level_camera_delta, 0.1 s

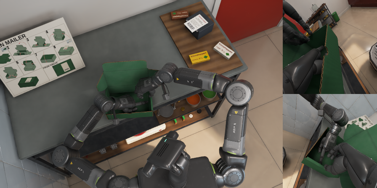R -26 1234 549, 1 100 1, -100 1 -6, 25, tips 16 27 125, 21 67 125, 4 67 125, -12 68 122, -27 70 110. L -112 1348 515, 5 100 2, -91 5 -41, 0, tips 31 -77 85, 19 -144 96, 6 -41 64, -10 -37 59, -22 -37 54. Base. Camera 2191, -4 91 41, 100 4 0

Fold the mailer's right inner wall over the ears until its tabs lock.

R500516498499499502499t498501499i500500500m500500500r500500500l500500500 L499507497499502504499t498491488i512495494m500500500r500500500l500499501 B500500500
